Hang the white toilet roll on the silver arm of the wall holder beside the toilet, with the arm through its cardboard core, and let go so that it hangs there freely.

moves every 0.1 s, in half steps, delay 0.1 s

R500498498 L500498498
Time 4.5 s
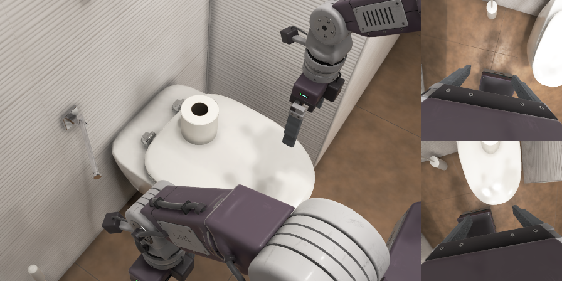C555 R556687391500600500557500582110e593584353 L490703314500600500556500583110e527593282

R500504498 L500504498
R502518498e500518500 L502518500e500518500
R502534498e500536500 L502534500e500536500
R502546500e500546502 L502546498e500546502
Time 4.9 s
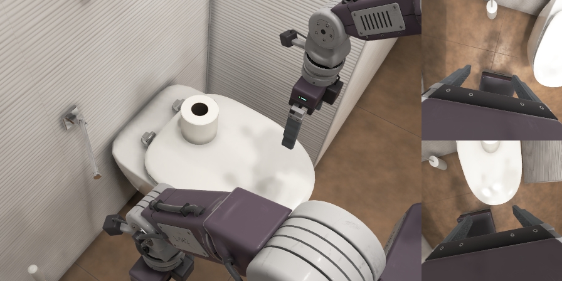C555 R556691391500600500557500582110e592585353 L490706314500600500556500583110e527595283

R500548500e498546504 L500550498e498546502
R500546498e498544502 L500548498e498546502
R500542498e500542500 L500542498e500542500
R502534498e502540498 L502534500e502540498
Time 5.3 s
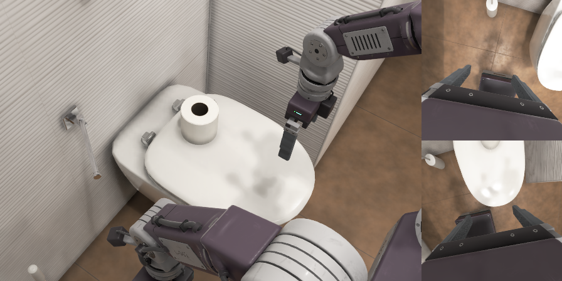C555 R556701391500600500557500582110e592595354 L490716314500600500556500583110e527605283

R502522500e505534494 L502522500e504532496
hold
L500498498
R500498498
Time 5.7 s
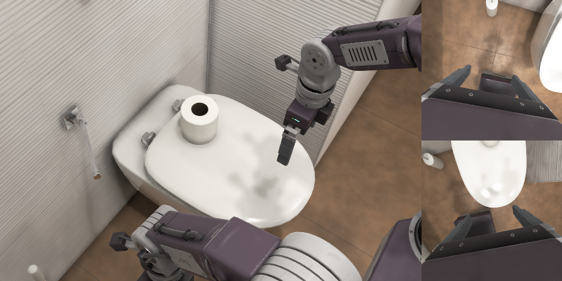C555 R556705391500600500557500582110e593602353 L491720314500600500556500583110e527611282

hold
hold
R491516509506502505500 L497498494
R478534524511504511500 L491498487500502502500
R462552539516508518500 L486496483498502504500
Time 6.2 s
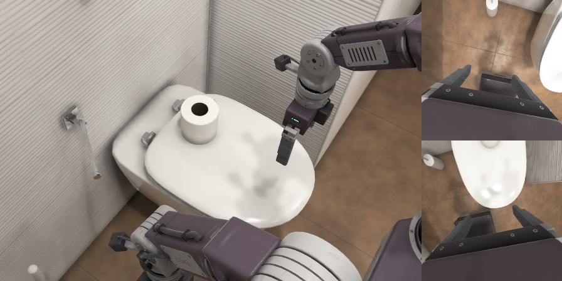C555 R555706392499600501557500582110e592602353 L490720314500600500556500583110e527611282

R451564552522510524500 L482494478496502504500
R440572563527512531500 L479494472496502504500
R431572570531514535500 L477494468495502506500
R426568575533514537500 L475494465495502506500
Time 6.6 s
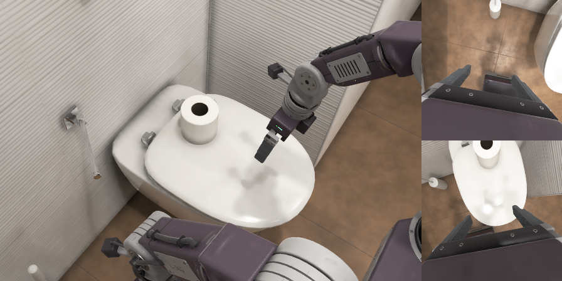C555 R545720403484597516563498578110e586607360 L486719309498600498558503582110e526610281

R424564581533512537500 L475492465495502506500
R422558581531510537500 L475492465495504506500
R422554579527508535500 L479494470496504504500
R431548570524504526500 L484494474496502504500
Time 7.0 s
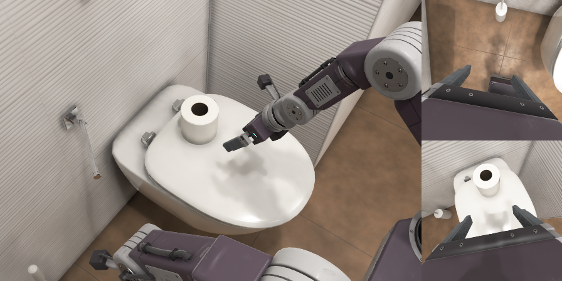C555 R529734419463585538570498571110e576621370 L481718302494600495559508580110e526609278

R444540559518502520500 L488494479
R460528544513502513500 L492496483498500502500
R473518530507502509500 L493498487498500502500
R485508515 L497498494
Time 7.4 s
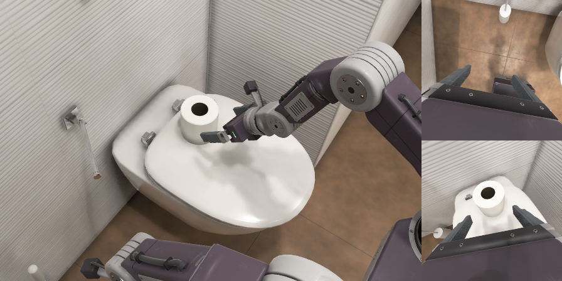C555 R517744432453574549572500569110e570637377 L478717298492599493560510579110e525609276

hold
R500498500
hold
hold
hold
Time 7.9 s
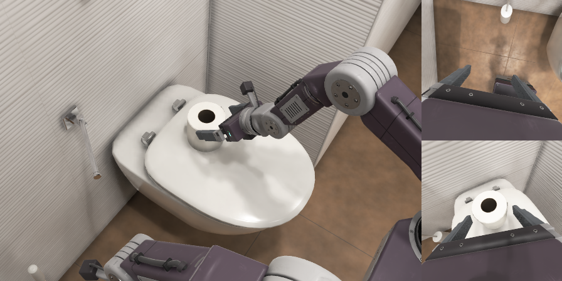C555 R515745434452572550572500569110e569640378 L477717297492599492560511579110e525609276

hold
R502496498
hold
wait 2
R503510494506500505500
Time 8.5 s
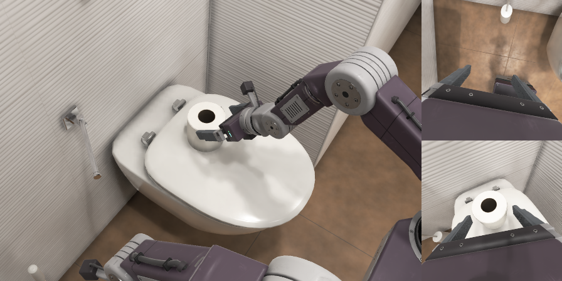C555 R515745434452572550572500569110e569640377 L477717297492599492560511579110e525609276

R501522492509500509500
R487536505513500513500
R474544522515500513500
R467544531511500509500
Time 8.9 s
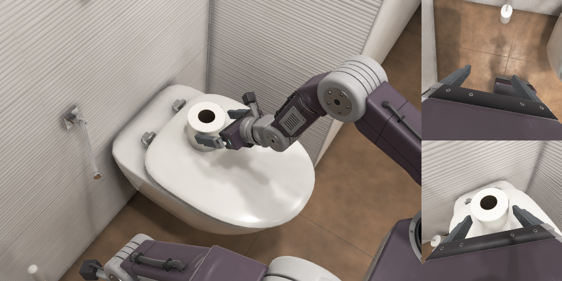C555 R513751435447565555572500569110e568646379 L477717297492599493560511579110e525609276

R469538531
R475528526
R482518518
R491508509
